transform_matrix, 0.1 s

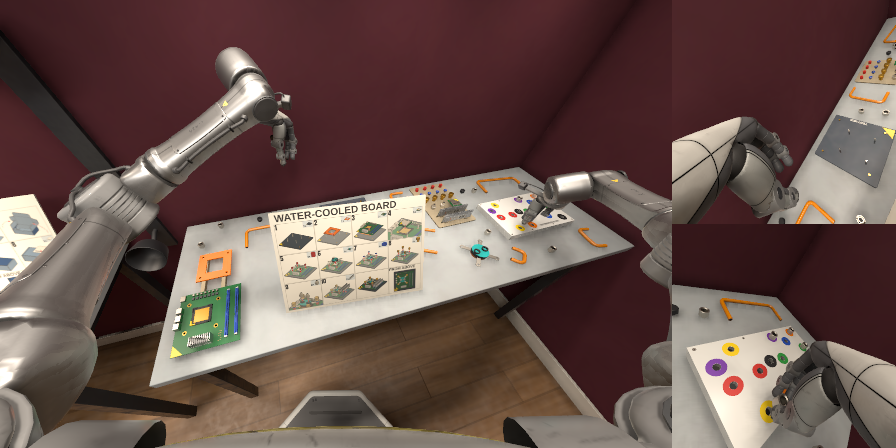R 697 -700 873, 0 0 -100, 64 -76 0, 10, tips 16 35 134, 26 60 135, 6 64 135, -11 47 60. L 717 136 1114, -16 -2 -99, -97 21 15, 29, tips 15 -28 134, 26 -73 136, 7 -73 136, -11 -43 71. Base. Camera 137 -3 1458, 68 0 -74, -1 -100 0
right matrix: 0.765 0.644 0.001 0.697 0.644 -0.765 0.004 -0.700 0.004 -0.003 -1.000 0.873; gripper: 0.010; thumb: 0.016 0.035 0.134; index: 0.026 0.060 0.135; middle: 0.006 0.064 0.135; ring: -0.011 0.047 0.060
left matrix: -0.207 -0.966 -0.158 0.717 -0.977 0.212 -0.019 0.136 0.052 0.150 -0.987 1.114; gripper: 0.029; thumb: 0.015 -0.028 0.134; index: 0.026 -0.073 0.136; middle: 0.007 -0.073 0.136; ring: -0.011 -0.043 0.071
base: 0.000 0.000 0.000

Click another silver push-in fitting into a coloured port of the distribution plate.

right matrix: 0.765 0.644 0.000 0.696 0.644 -0.765 0.001 -0.700 0.001 0.000 -1.000 0.872; gripper: 0.000; thumb: 0.014 0.046 0.131; index: 0.024 0.055 0.133; middle: 0.006 0.059 0.133
